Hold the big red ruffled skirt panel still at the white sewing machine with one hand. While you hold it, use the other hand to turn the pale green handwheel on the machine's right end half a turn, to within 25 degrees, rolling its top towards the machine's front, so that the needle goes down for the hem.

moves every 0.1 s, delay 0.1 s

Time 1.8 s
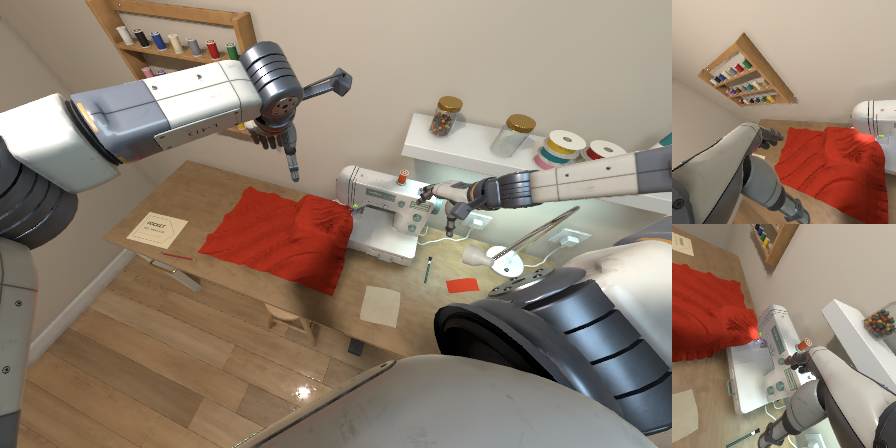C556 R565622342500600501457499590096t515488623i521606624m504606625r487607622l472604602e598523282 L473582347501600499543499410096t515512623i521394624m504394625r487393622l472396602e433532278

hold
Rt507504501i500503499m500501500
Rt537527501i501509496m500509499r500504499
Rt558557487i503525486m500522495r499513495l497504497
Rt551582467i505531479m500539482r497528485l494509493
Rt512589453i505530475m500536479r495531480l490516486
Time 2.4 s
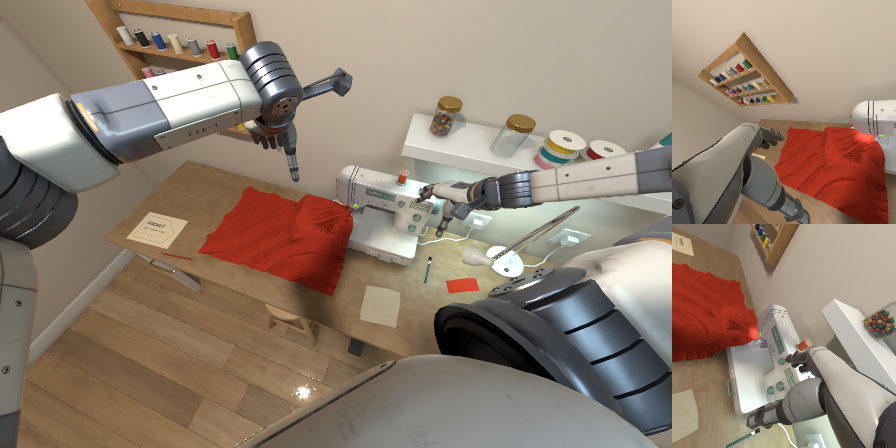C556 R565622342500600501457499590089t550511624i522614621m504616624r487611620l471605602e598523282 L473582347501600499543499410096t515512623i521394624m504394625r487393622l472396602e433532278

Rt487563462l491516485
Rt479533480i501504496m501507493r498509492l494508492
Rt489509496i499498502m501499501r500503497l497503497
Rt495494506i493475519m500472518r500490508l499499500
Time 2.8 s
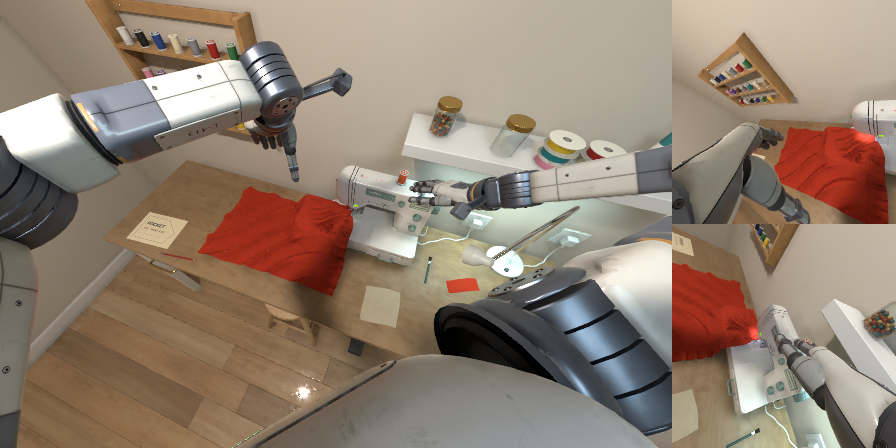C556 R565622342500600501457499590032t563599577i527641600m504651604r483642601l462619591e598523282 L473582347501600499543499410096t515512623i521394624m504394625r487393622l472396602e433532278

Rt492479512i490441528m499427517r502451520l502477512
Rt482465511i492420521m501401482r506410500l510437506
Rt470456500i497434507m502423454r507413462l515425477
Rt472465495i500464498m503464454r505447447l512447456
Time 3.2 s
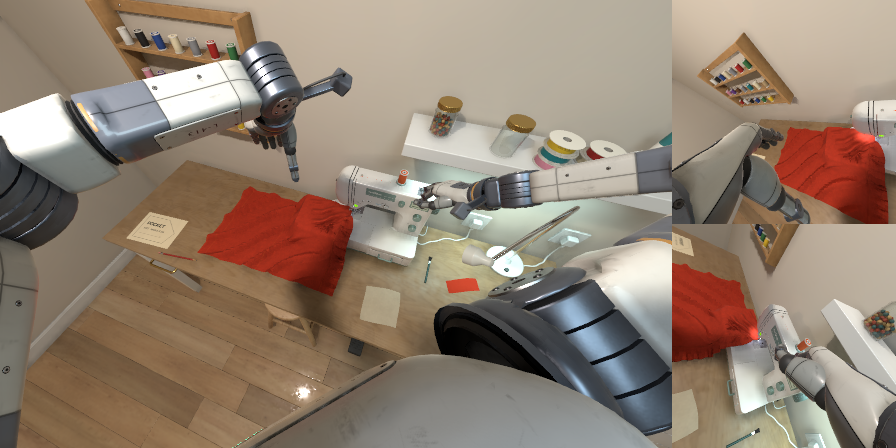C556 R565622342500600501457499590000t551583588i516589628m503579621r486593620l465591605e598523282 L473582347501600499543499410096t515512623i521394624m504394625r487393622l472396602e433532278

Rt481477494r502485463
Ri500497499l503498484
Rt496497497i501497499m500500498r500500496l501500495
Rt497498498 Lm500502500
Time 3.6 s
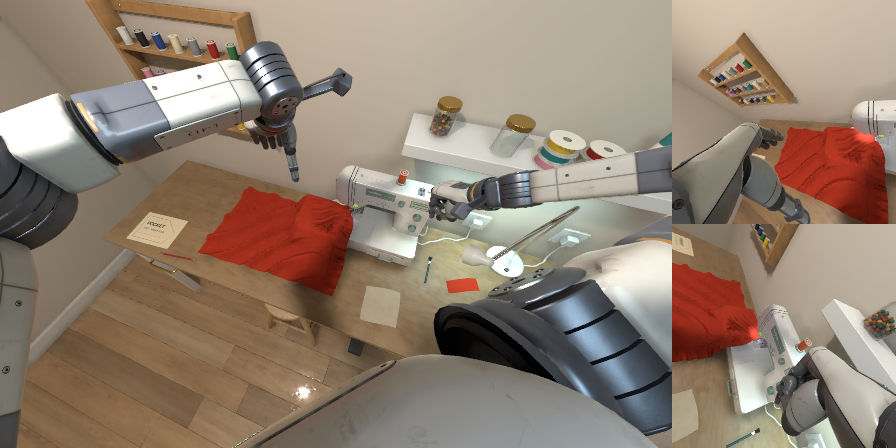C556 R565622342500600501457499590000t523546582i516552626m506543575r490540567l477538561e598523282 L473582347501600499543499410096t515512623i521394624m504394625r487393622l472396602e433532278

Rt498498498i501496499 Li498500500m500519499r500511501l500502501
Ri500496499 Li496500500m500544485r500542494l502524507
Ri500497499 Li495500500m502556462r502564467l506554496
Lm502543456r503552448l507562468
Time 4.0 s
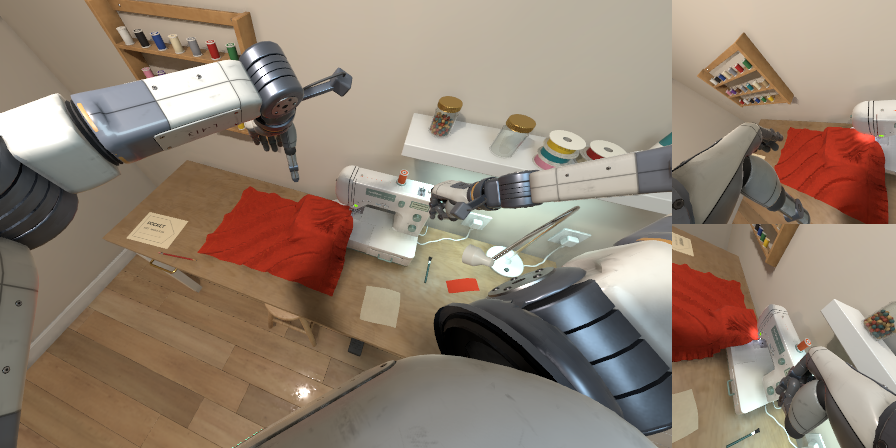C556 R565622342500600501457499590000t521545580i517549625m506544574r490540566l478538560e598523282 L473582347501600499543499410092t515512623i519394624m504415623r487408622l472401605e433532278

Li498500500m502519468r502524454l504539454
Lr501504475l502512462
Lm500501494l500499485
Lm500500495r500500498l501500495
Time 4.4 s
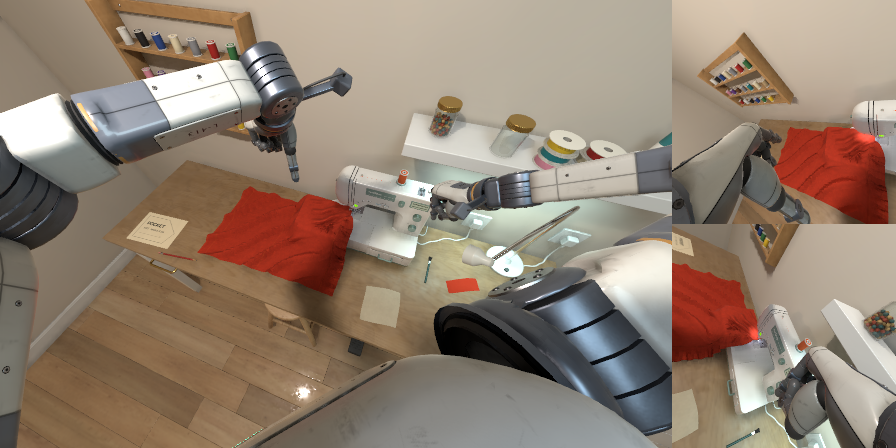C556 R565622342500600501457499590000t521544580i518546624m506544574r490540566l478538560e598523282 L473582347501600499543499410071t515512623i516395624m506456579r490460570l478461565e433532278

Lr500500498
hold
Re497496504 Ll500500499
Ll500500499
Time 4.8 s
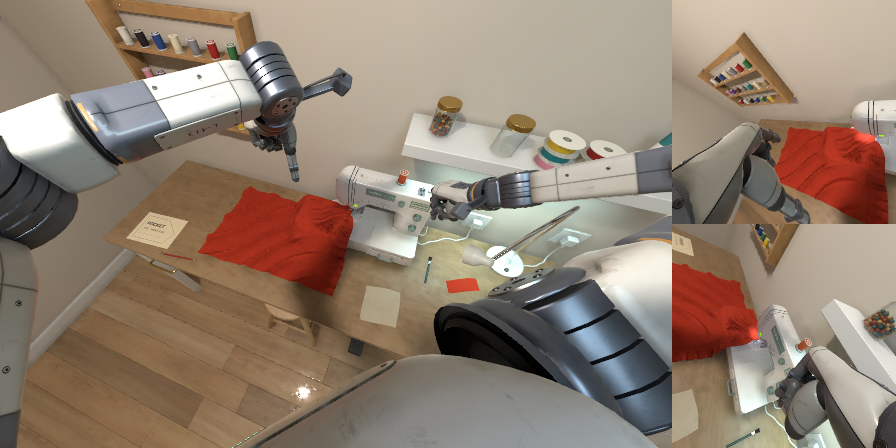C556 R565622342500600501457499590000t521544580i518546624m506544574r490540566l478538560e598523282 L473582347501600499543499410072t515512623i516395624m506456574r490460566l479461561e433532278

Re496496504
hold
Re497495503
hold
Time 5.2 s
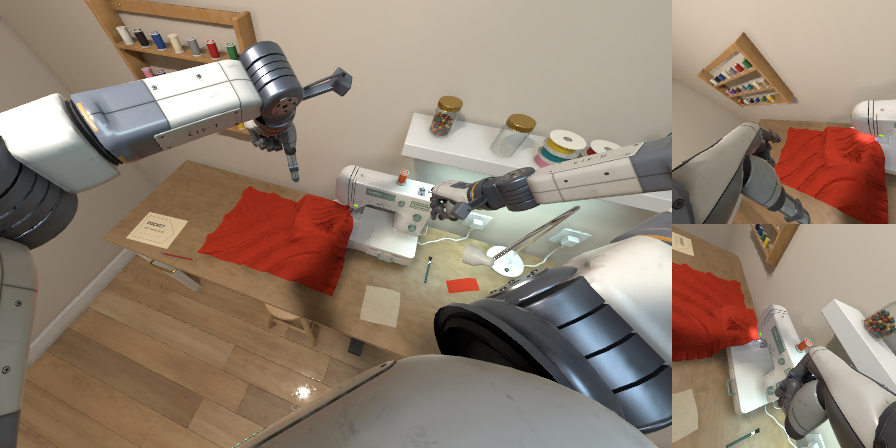C556 R565622342500600501457499590000t521544580i518546624m506544574r490540566l478538560e597522284 L473581347501600499543499410072t515512623i516395624m506456574r490460566l479461560e433532278

Re497496504
hold
Re496496504
Re495495505
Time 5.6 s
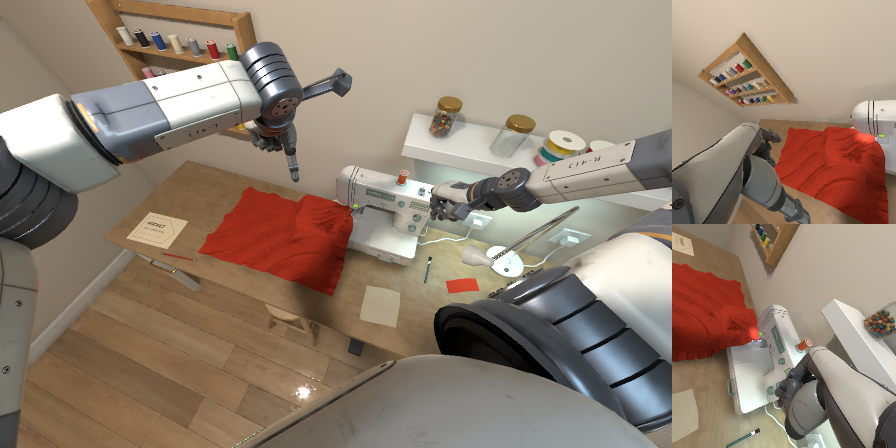C556 R565623342500600501457499590000t521544580i518546624m506544574r490540566l478538560e596521285 L473582347501600500543499410072t515512623i516395624m506456574r490460566l479461560e433532278

Re494495506 Lt500498501i500502501
R495498503502499502500 L501501501501502501500t500488501i499511501
R490496506506498504500e503504498 L503502503501505503500i499511501
R483492510510497506500e507509495 L506504505502509506500t500487501i500514501
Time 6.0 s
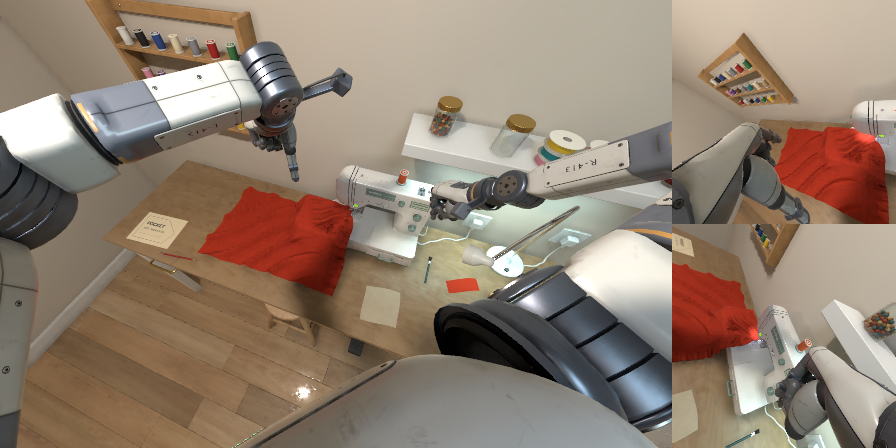C556 R564622342499600502457498590000t521544580i518546624m506544574r490540566l478538560e594519287 L473582347500600500542500409068t515510624i515398625m506456574r490460566l479461560e433532278

R476488513513497509500 L507506507504513509500i500513500e503506502
R473485514515497511500 L508507508505515510500t500495499i500513500e503511503
R474483513516498511500 L509507508504515509500t500491500i500511500e503512503
R475481513516499511500 L508506508504515510500t500490500i500512500e503513503
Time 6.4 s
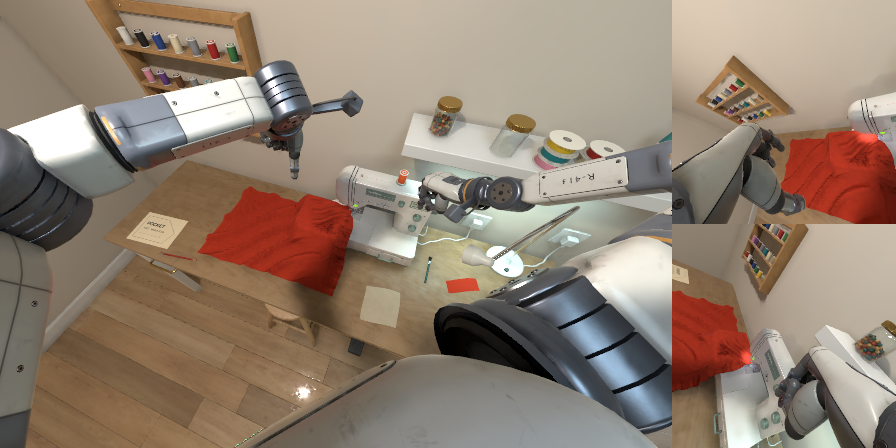C556 R553616349484596522455473585000t521544580i518546624m506544574r490540566l478539560e599526283 L476584351488599507523510403044t515496625i515418625m506456574r490460566l479461560e435535279

R477481513515500512500 L507506508505515510500t500490500i500512500e501513502
R480479512515502512500 L508507508505515509500t500491500i500505500e500512501
R483479511514503512500 L508507508504515509500t500491500i500505500e501510501
R487479510514505512500 L507507507504514510500t500491500i500503500e500510500
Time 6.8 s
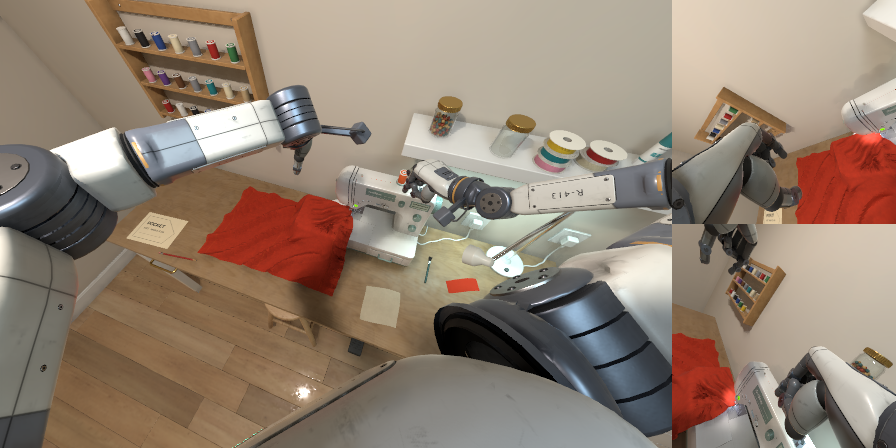C556 R544608354471587541461450578000t521544580i518546624m506544574r490540566l478538560e600530283 L478587354477596516502517401028t515485625i515429625m506457574r490460566l479461560e435539280

R491478510513507512500 L507507507504514510500t500496499i500508499e500511500
R495479510513508511500 L507507508504515509500i500502500e500512501
R498479510513509511500 L507507508505515509500t500492498i500507498e499510501
R502481508512510510500 L507507508505514509500t501479495i502517494m500500497r500499498l500500498
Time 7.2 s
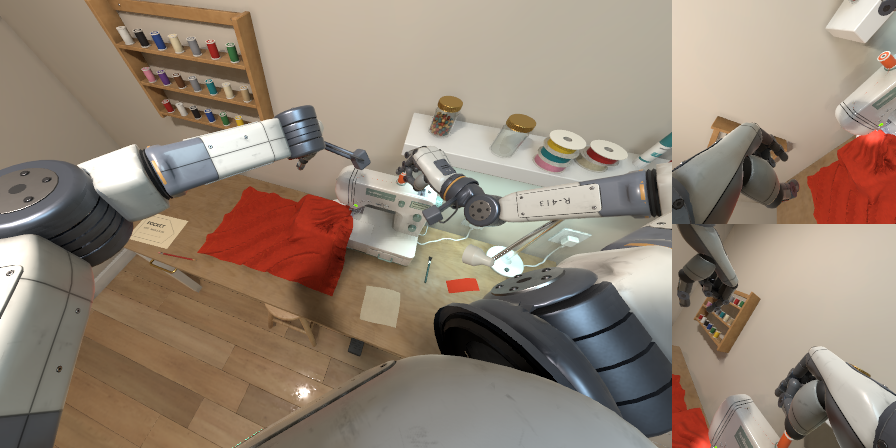C556 R540598359462570560479430568000t521544580i518546624m506544574r490540566l478539560e601535284 L481589358468591527477520405018t515478624i515434625m506457574r490460566l479461560e436544280

R505481507512511509500 L507508507504515509500t500500501i500499500m501500500r500499500l501500500e501507500
R509482506512513509500 L507507507504515510500t499504502i499493502m500500501e499512499
R512484505511514508500 L506507508505515510500t499509503r500500501l500500501e499512499
R514486503511514507500 L506508508505515509500
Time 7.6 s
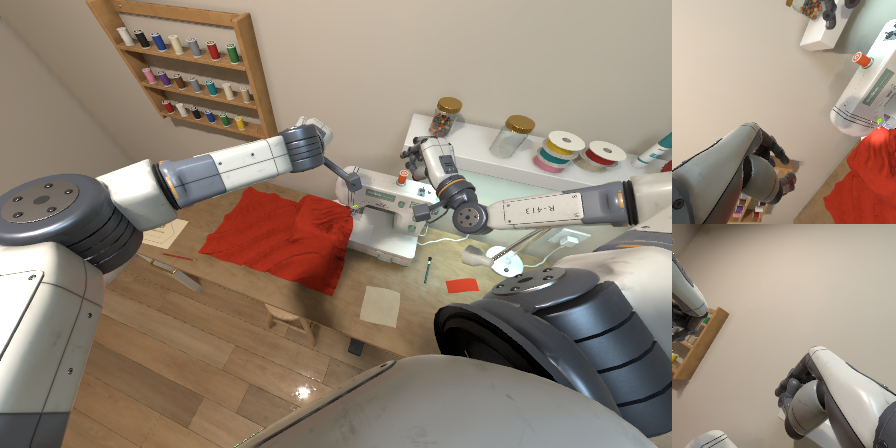C556 R543588363466551579503416555000t521544580i518546624m506544574r490540566l478539560e600541286 L484593362463583542451521415012t515473624i515435625m506457574r490459566l479461560e436549280

R516486502511514506500 L506507508504514509500t500501500
R518487500510515505500 L506508507504514509500
R519487498510516504500 L507507507504515509500e501509500
R520488496510516503500 L506507507504515509500e501510500
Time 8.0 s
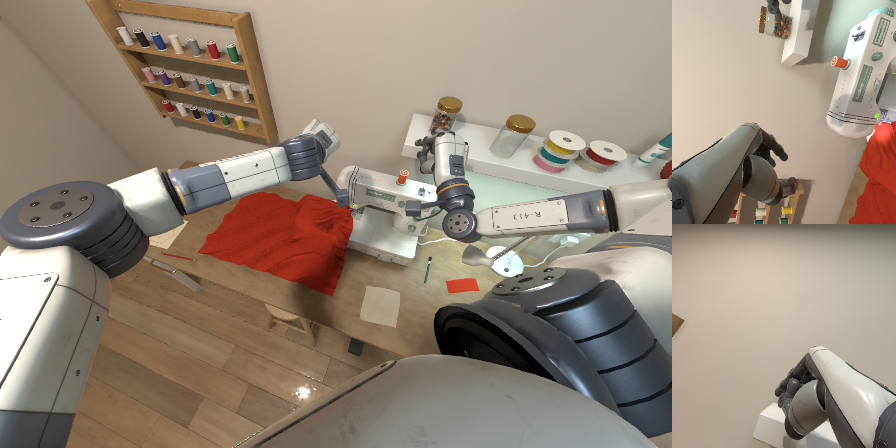C556 R550582364481535592520410538000t521544580i518546624m506544574r490540566l478539560e600545287 L487596366463574556431518430015t515474625i515433625m506456575r490459566l478461560e436551280

R521489494510516503500 L505507508504515510500e500505499
R521489491510517502500 L505507508505515510500e504500502
R520490489510517501500 L506507508505515509500e503498501
R520490487509516500500 L506507508504515509500e504497501
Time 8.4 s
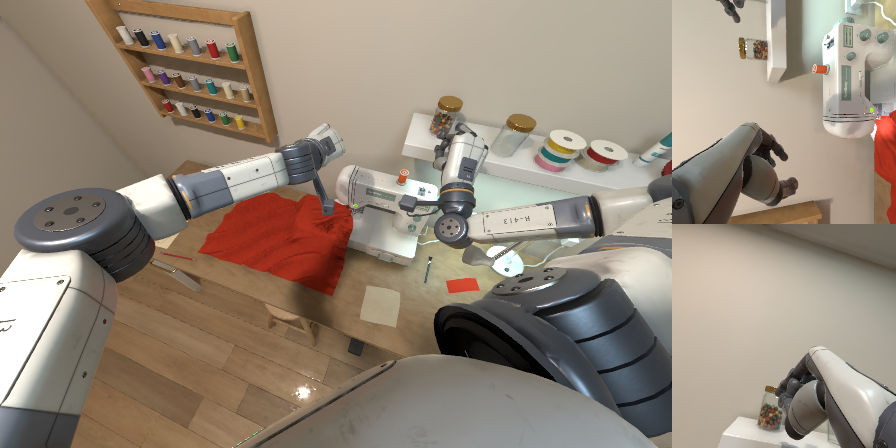C556 R559577362501522597530407521000t521544580i518546624m506544574r490540566l478539560e599548288 L489598369466566567417512446015t515474625i515433625m506456575r490459566l478461560e437552280

R519491485509516500500 L506508507504514509500e507494502
R513492488507513500500 L505505506503511507500e507493502
R507496493505508499500 L502503504502507504500e505495502
R503497496503504499500e501508496 L501502502501504502500e502497501
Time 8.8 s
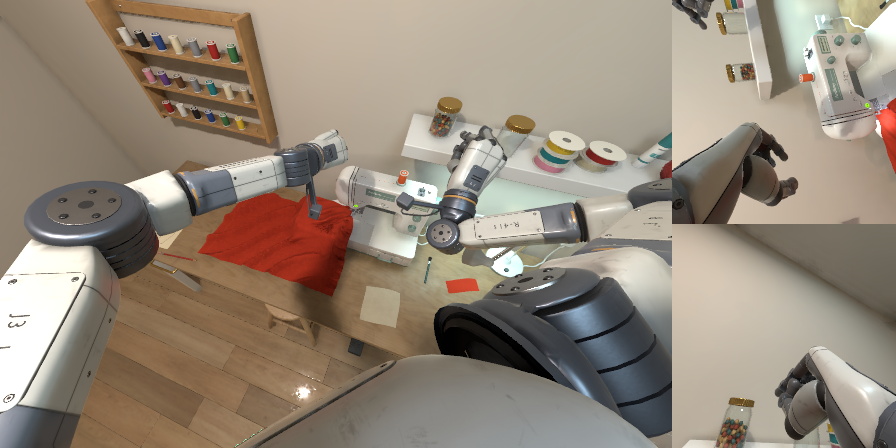C556 R568573356523510597533406502000t521544580i518546624m506544574r490540566l478539560e598552289 L492601373472558577407503464015t515474625i515433625m506456575r490459566l478461560e440550281

R501498497502503500500e503511492 L501501501501503502500
R503498496502503500500e504512489 L501502501500502502500
R504497497e504506491 L500501501500501501500
R503499498
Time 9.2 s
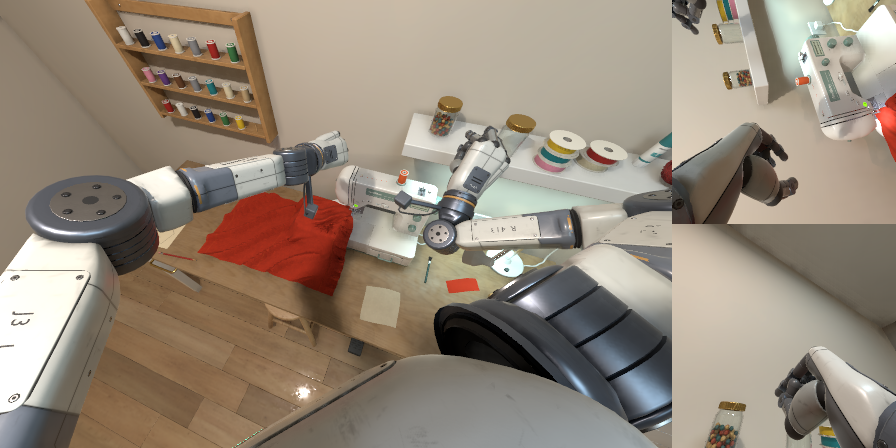C556 R570571354529506596532405497000t521544580i518546624m506544574r490540566l478539560e599556286 L492601374474556579405500469015t515474625i515433625m506456575r490459566l478461560e441549282

L500500500
hold
R500500501500501500500
Re501504497
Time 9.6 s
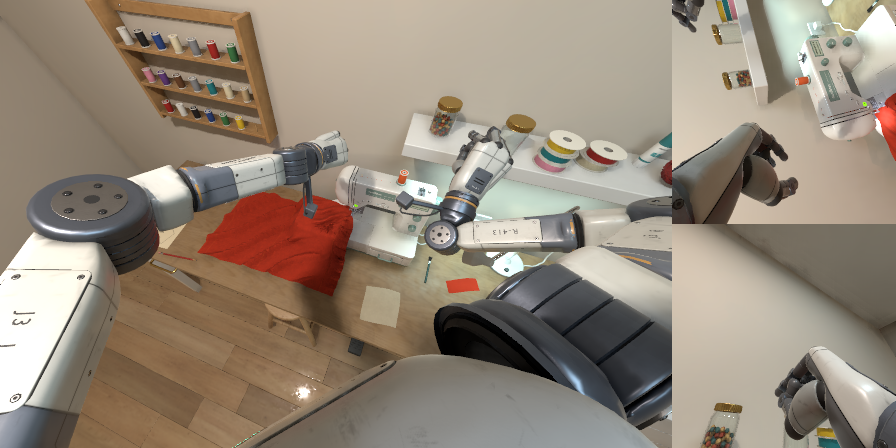C556 R570571353529506596532405496000t521544580i518546624m506544574r490540566l478539560e600556285 L493601374475556579405500469015t515474625i515433625m506456575r490459566l478461560e441549282

R499500500500500500500e503507492
Re503511488
Re503515485
Re502518482
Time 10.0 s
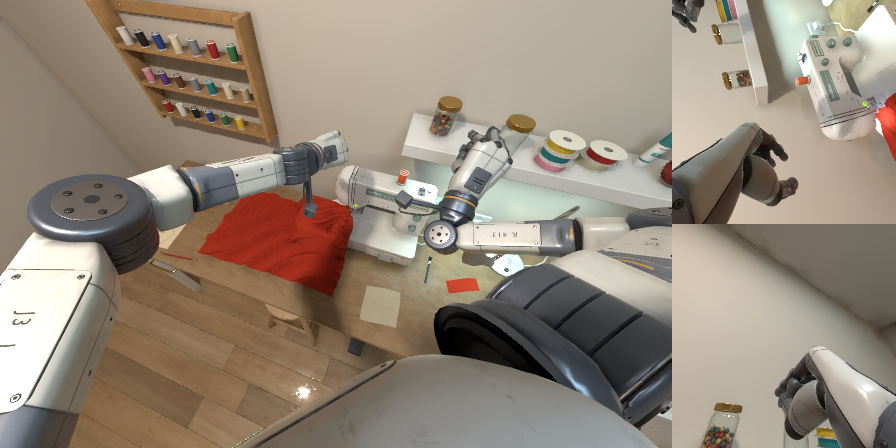C556 R570571354529506595532405497000t521544580i518546624m506544574r490540566l478539560e600559283 L493601374475556579405500469015t515474625i515433625m506456575r490459566l478461560e441549282

Re501521479
R499499500e499524477
Re497527475
Re494528474
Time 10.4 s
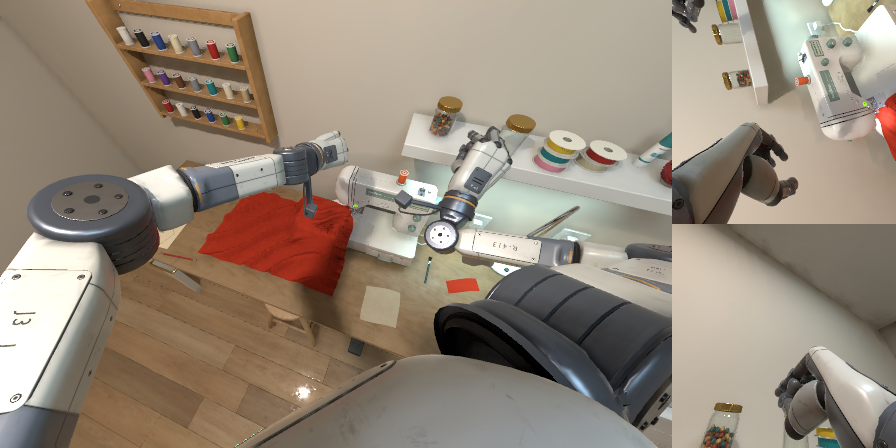C556 R570571354530506595532405497000t521544580i518546624m506544574r490540566l478539560e600568274 L493601374475556579405500469015t515474625i515433625m506456575r490459566l478461560e441549282

R500500500e491528474
R500499500e488527475
Re485528476
Re486523481
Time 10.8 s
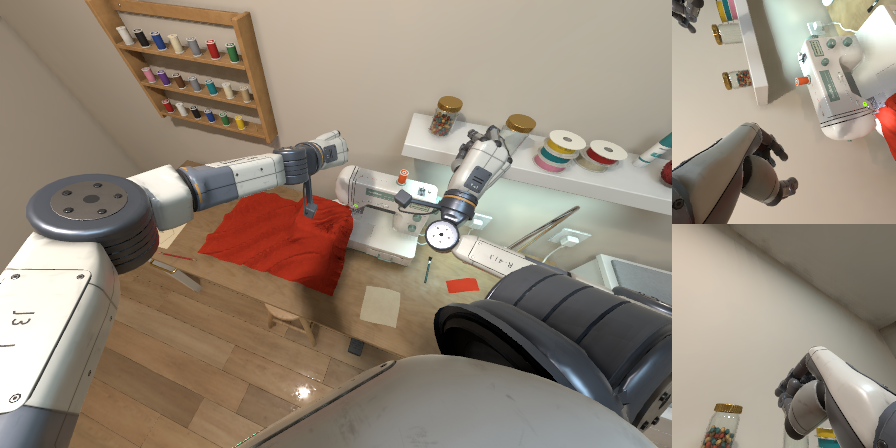C556 R570571354530507595532405497000t521544580i518546624m506544574r490540566l478539560e595583260 L493601374474556579405500469015t515474625i515433625m506456575r490459566l478461560e441549282

hold
hold
hold
R500500500501500500500
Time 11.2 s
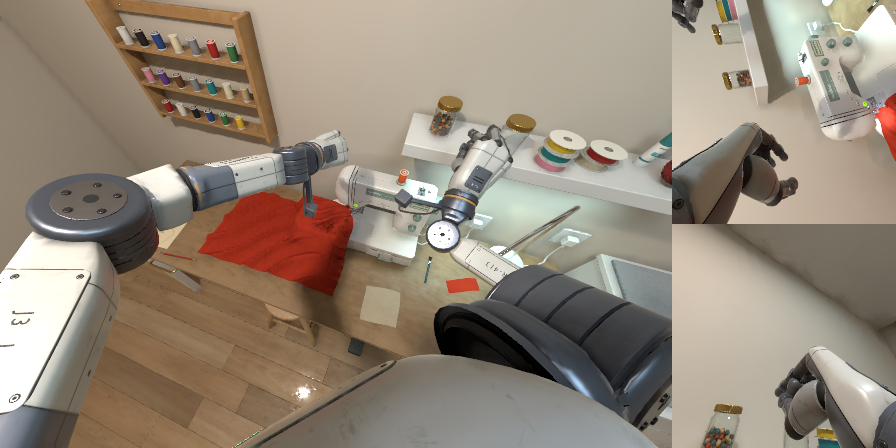C556 R570571354529507595532405497000t521544580i518546624m506544574r490540566l478539560e593586258 L493601374474556579405500469015t515474625i515433625m506456575r490459566l478461560e441548282

hold
R500501500 L500501500
R500504500 L500504500
R500508500e499508499 L500508500e500507500
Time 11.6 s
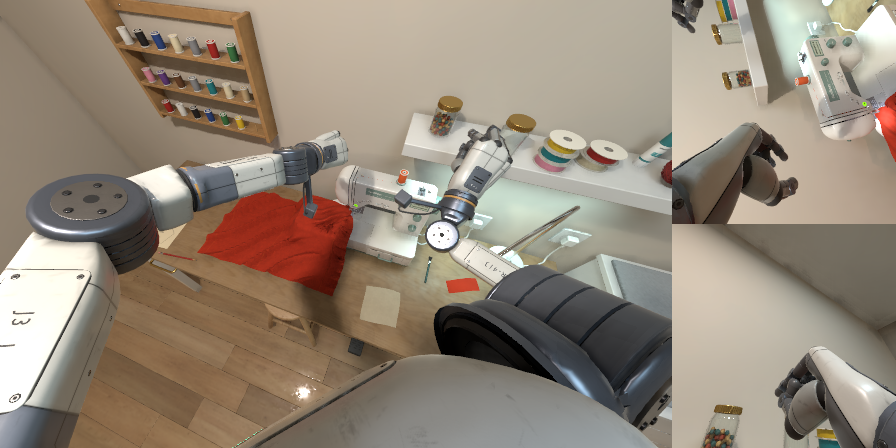C556 R570571354529506595532405496000t521544580i518546624m506544574r490540566l478539560e593586258 L492601374474556579405500469015t515474625i515433625m506456575r490459566l478461560e441548282

R500511500e500513499 L500511500e500511500
R500514500e501517500 L500514500e500514500
R500518500e501519500 L500517500e500518500
R500522500e500521500 L500522500e500522500
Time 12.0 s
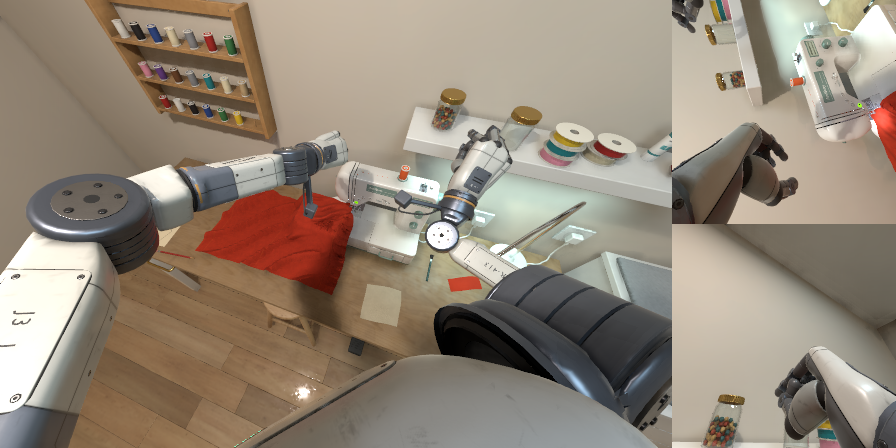C556 R570571353529506595532405496000t521544580i518546624m506544574r490540566l478539560e593586258 L493601374475556579405500469015t515474625i515433625m506456575r490459566l478461560e441548282

R500525500e499522499 L500526500e501525500
R500525500e499522499 L500526500e501525500
R500523500e499521499 L500523500e500523500
R500522500e500520500 L500521500e500521500
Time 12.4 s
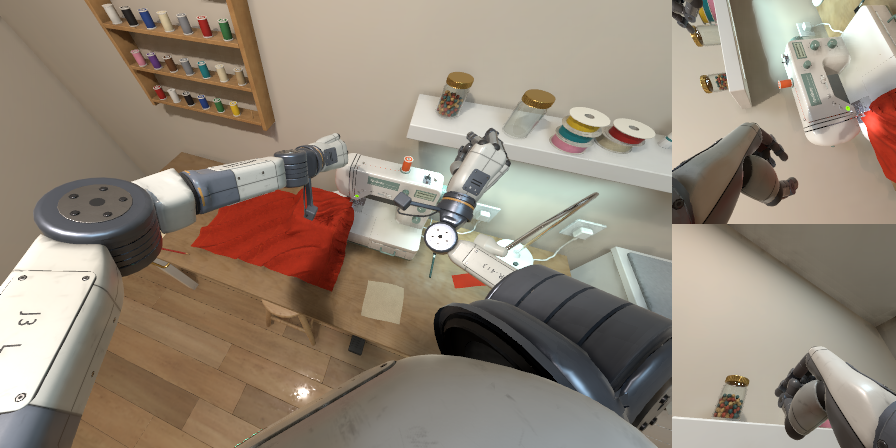C556 R570573353529506595532405496000t521544580i518546624m506544574r490540566l478539560e593586258 L493603374475556579405500469015t515474625i515433625m506456575r490459566l478461560e441549282

R500521500e500520500 L500520500e500520500
R500519501e500520500 L500519500e500519500
R500518500e500519500 L500518500e500518500
R500518500e501519500 L500518500e500518500
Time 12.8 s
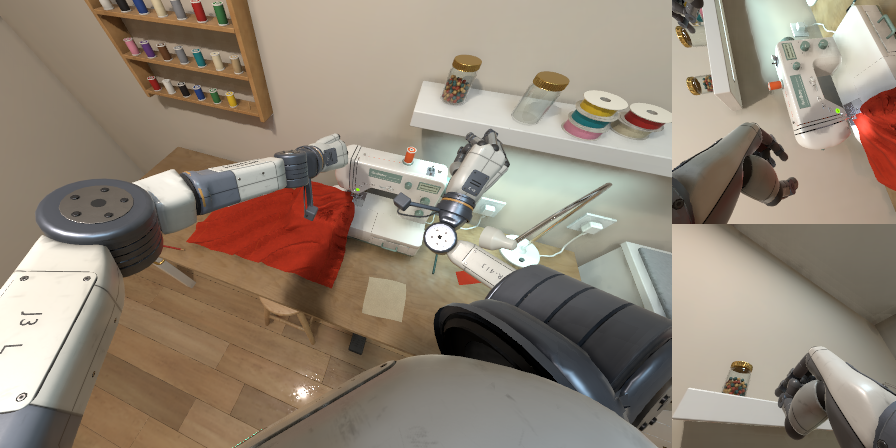C556 R570573354529506595532405496000t521544580i518546624m506544574r490540566l478539560e592586258 L493603374475556579405500469015t515474625i515433625m506456575r490459566l478461560e441549282

R500520500e501520500 L500520500e500520500
R500522500e500521499 L500522500e500522500
R500521500e500521499 L500521500e500521500
R500520500e500520500 L500520500e500520500
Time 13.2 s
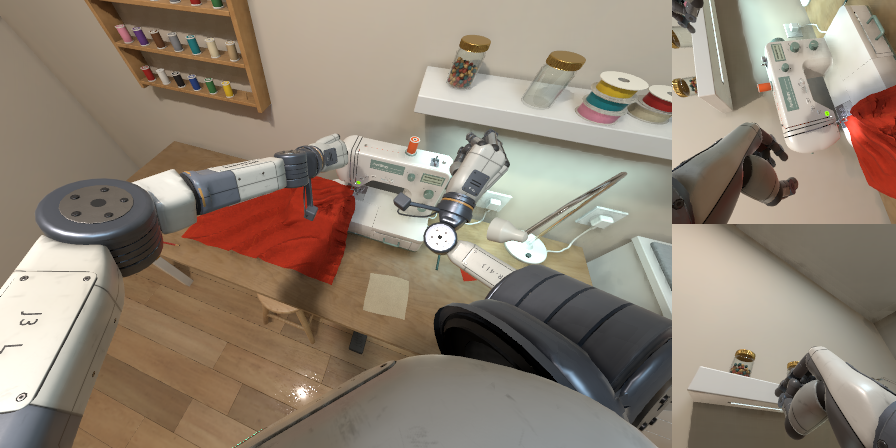C556 R570573353529506595532405496000t521544580i518546624m506544574r490540566l478539560e592586258 L492603374475556579405500469015t515474625i515433625m506456575r490459566l478461560e441549282

R500519500e501519500 L500519500e500519500
R500519500e500519500 L500519500e500519500
R500519500e500520499 L500519500e500520500
R500520500e500520500 L500520500e500520500
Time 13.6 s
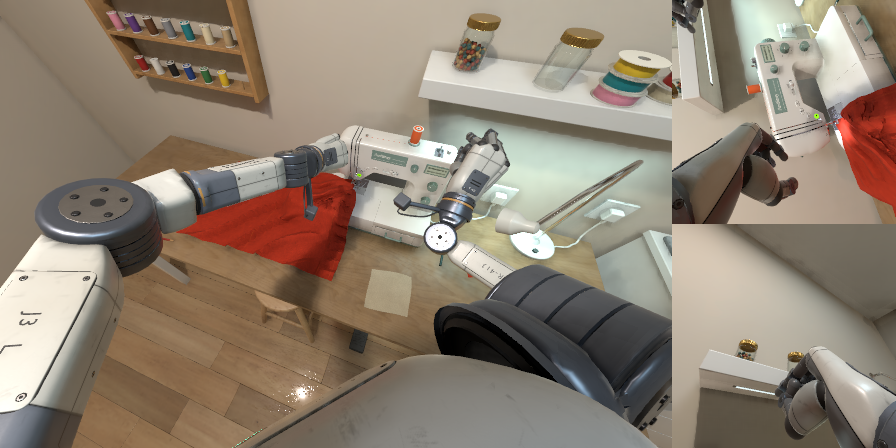C556 R570573354529506595532405496000t521544580i518546624m506544574r490540566l478539560e592587258 L493603374475556579405500469015t515474625i515433625m506456575r490459566l478461560e441550282

R500519500e501519500 L500519500e500519500
R500521500e500520500 L500520500e500520500
R500520500e500520499 L500520500e500520500
R500519500e500520500 L500520500e500520500
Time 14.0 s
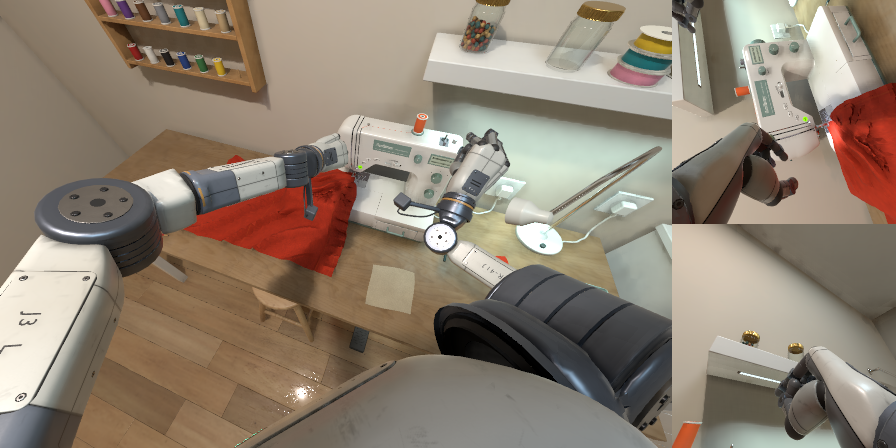C556 R570573353529506595532405496000t521544580i518546624m506544574r490540566l478539560e592586258 L493603374475556579405500469015t515474625i515433625m506456575r490459566l478461560e441549282

R500519500e500520500 L500520500e500520500
R500521500e500520500 L500520500e500520500
R500520500e500519500 L500519500e500519500
R500518500e500519500 L500519500e500519500
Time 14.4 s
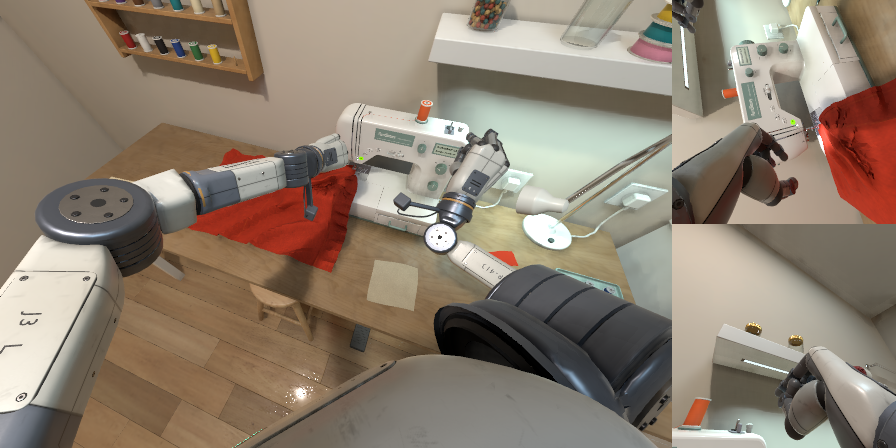C556 R570573353529506595532405496000t521544580i518546624m506544574r490540566l478539560e592587258 L492603374475556579405500469015t515474625i515433625m506456575r490459566l478461560e441550282

R500518500e501519500 L500519500e500519500
R500520500e501520500 L500519500e500519500
R500521500e500521500 L500520500e500520500
R500521500e500521499 L500521500e500521500
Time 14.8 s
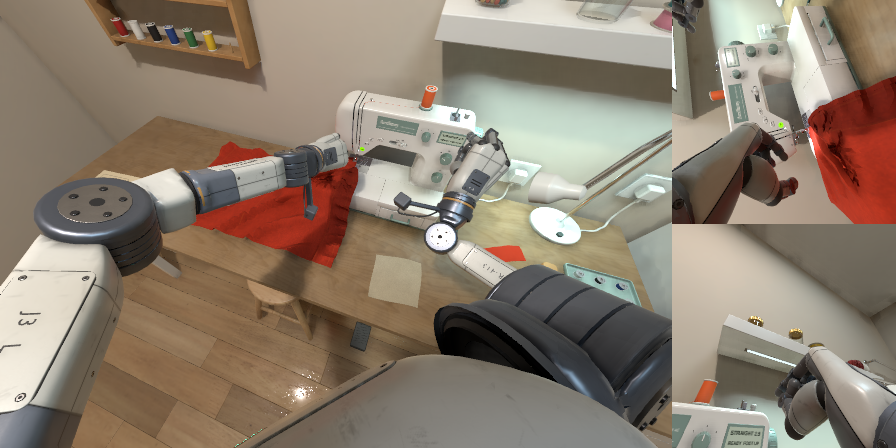C556 R570573353529506595532405496000t521544580i518546624m506544574r490540566l478539560e593587258 L493603374475556579405500469015t515474625i515433625m506456575r490459566l478461560e441550282

R500520500e500520500 L500521500e500521500
R500519500e500520500 L500520500e500520500
R500517500e501519500 L500517500e500517500
R500514500e502518500 L500514500e499514500
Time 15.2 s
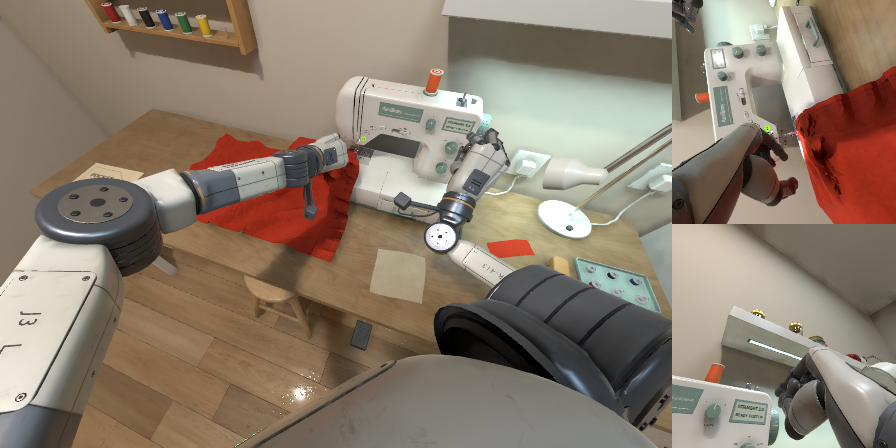C556 R570572353529506595532405496000t521544580i518546624m506544574r490540566l478539560e592586258 L493603374475556579405500469015t515474625i515433625m506456575r490459566l478461560e441549282

R500510500e501513500 L500510500e499510500
R500506500e501507500 L500506500e500506500
Le500503500
hold
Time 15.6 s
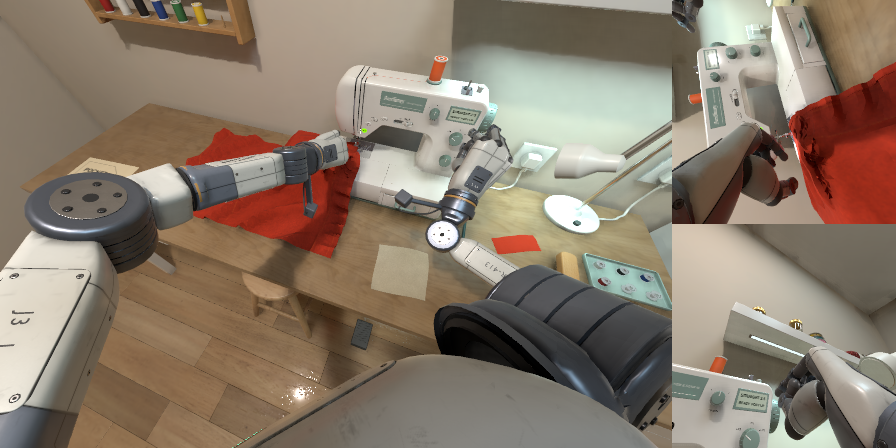C556 R570571353529506595532405496000t521544580i518546624m506544574r490540566l478539560e593586258 L492601374474556579405500469015t515474625i515433625m506456575r490459566l478461560e441548282

hold
hold
R504499502 L504515504t500494500i500505500
R509497504 L508529507
R514496508 L509530507500500501500t500494500i500505500
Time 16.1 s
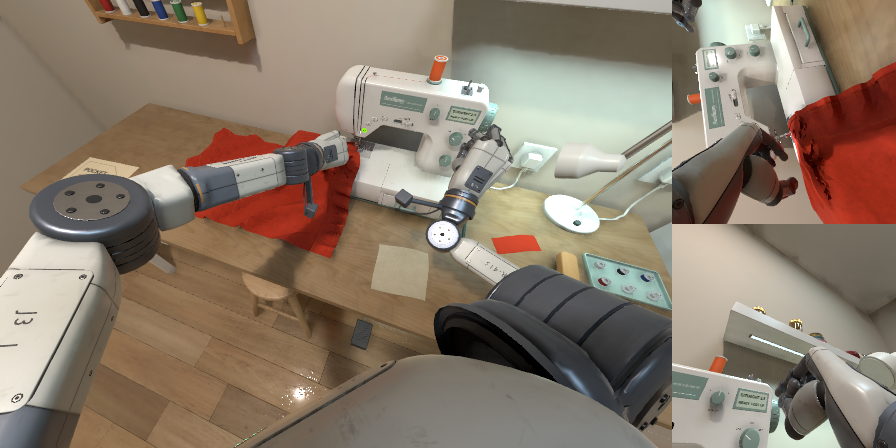C556 R571570354529506595532405496000t521544580i518546624m506544574r490540566l478539560e593586258 L493603375474556579405500469014t515474625i515433625m506456575r490459566l478461560e443550282

R518494510 L506521506t500495500i500505500
R519494512500499500500 L503514503t500495500i500505500
R518495513 L501510501t500495500i501505500
R516497515e504493507 L500505500t501495500i501506500
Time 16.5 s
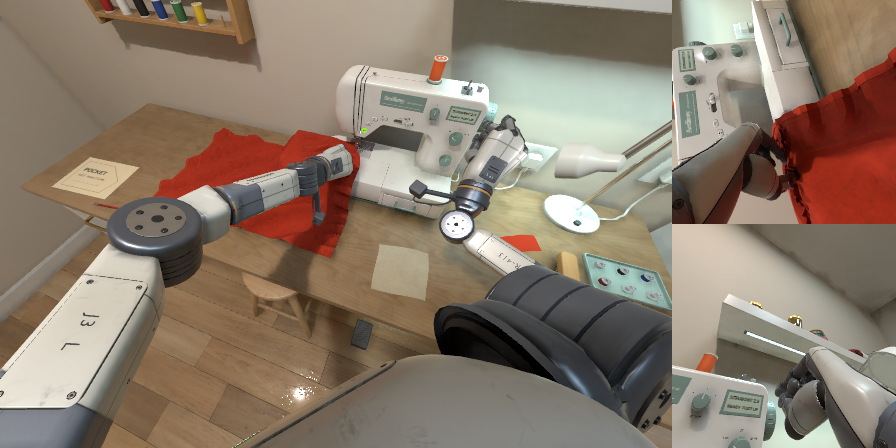C556 R578568358529506596532405496000t521544580i518546624m506544574r490540566l478539560e595583258 L496613377474556579405499469003t515466625i515440626m506457574r490459566l478461560e450558282

R514498518499500501500e503494511 L500503500t501494500i501506500
R513499520e501496513 Lt501494500i501507500
R511500520e500498513 Lt500493500i501507499
R508501517 Lt500492499i501508498
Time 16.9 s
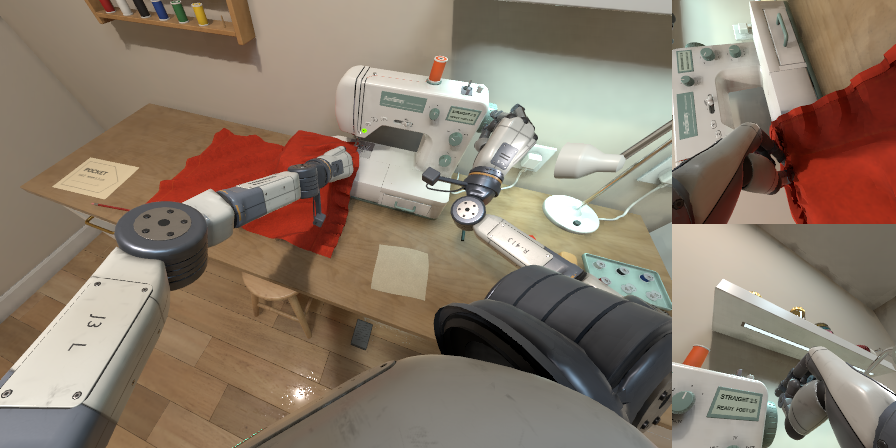C556 R584567366528507596533406497000t521544580i518546624m506544574r490540566l478539560e597581263 L496614377474555579405500469000t515462625i516444626m506457574r490459566l478461560e451559282

R504501513 Li501508498
Lt502489496i502513496m500500499
R501501502500500500500 Lt504473487i506529487m500500497r500500498l501499498
Lt506458475i509542474r500500497
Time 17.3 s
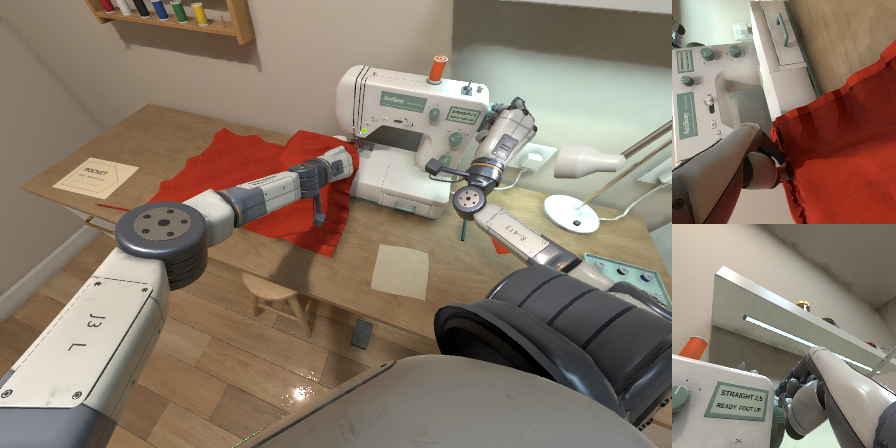C556 R586567371528507596533406497000t521544580i518546624m506544574r490540566l478539560e596580267 L496614377474555579405500469000t514460626i516445626m506457574r490459566l478461560e451559282

Lt507454472i510544470m500500497l501500497
Lm500500497r500500497l501500497
Lm500500497r500500497
Lm500500497l500500498
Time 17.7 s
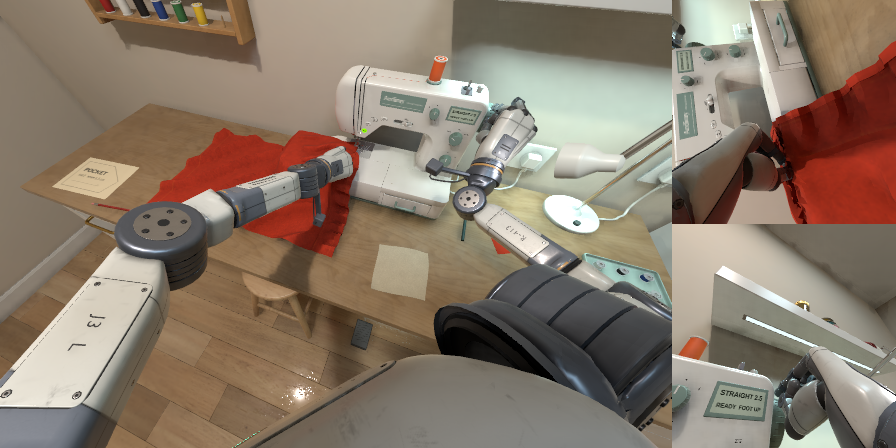C556 R587567371528507596533406497000t521544580i518546624m506544574r490540566l478539560e596580267 L496614377474555579405500469000t514459625i516446626m506456571r490460563l479461557e451559282

Lm500500497r500500497l500500498
Lm500500497l500500498
Lm500500497r500499497l500499498
Lm500500497l500499498
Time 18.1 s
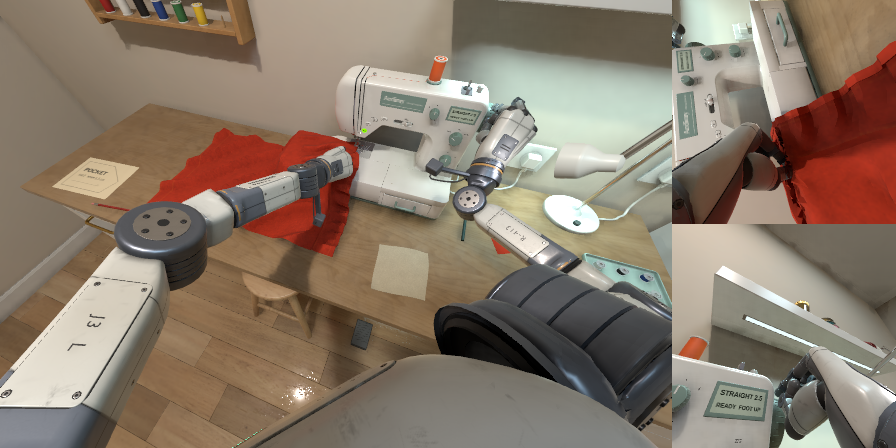C556 R587567371528507596533406497000t521544580i518546624m506544574r490540566l478539560e596580267 L496614377474555579405500469000t513458625i516446626m506456567r490460559l479460554e451559282

Lr500499498l500499498
Lm500499498
Lr499499499l500499499
R500504502 Lr499499499
